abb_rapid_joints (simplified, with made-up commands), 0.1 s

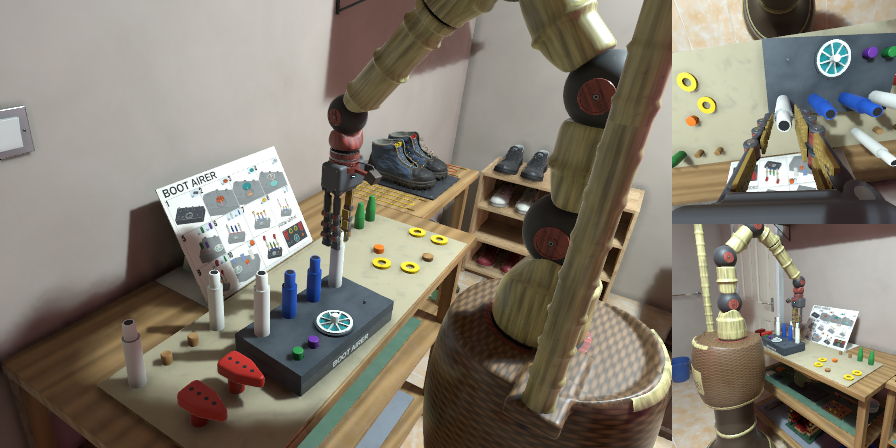R joints 3 -1 36 105 2 40 -4, 490 -19 195, -1 3 -100, 3 100 2, 35. Torso joints 252. Camera -84 816 741, 51 -73 -45, -80 -60 6
MoveAbsJ [3.4,-0.6,36.1,104.6,2.3,40.3,-3.5], v10, fine, tool0;
g_MoveTo 35.2;
Set_torso [251.5];

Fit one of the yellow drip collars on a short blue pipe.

MoveAbsJ [3.5,-0.5,36.0,104.4,2.4,40.5,-3.7], v10, fine, tool0;
g_MoveTo 63.6;
